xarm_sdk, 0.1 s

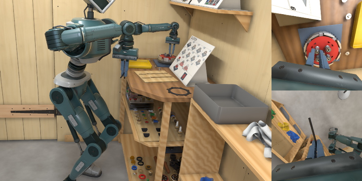R 382 -356 1027, 0 0 -100, -99 -13 0, 4. L 435 644 947, 0 0 -100, -100 -8 0, 16. Base. Camera 758 -1472 1388, -25 90 -35, 95 30 7
right.set_servo_cartesian([381.7, -356.1, 1026.8, 179.9, -0.2, -82.4])
right.set_gripper_position(31)
left.set_servo_cartesian([434.6, 643.8, 947.2, -180.0, -0.2, -85.3])
left.set_gripper_position(120)
base.move(0.0, 0.0, 0.0)

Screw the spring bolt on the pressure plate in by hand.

right.set_servo_cartesian([381.6, -356.1, 1026.8, 179.9, -0.2, -82.5])
right.set_gripper_position(4)
left.set_servo_cartesian([434.7, 643.8, 947.1, -180.0, -0.2, -85.3])
left.set_gripper_position(0)
base.move(-0.1, 0.0, 0.0)
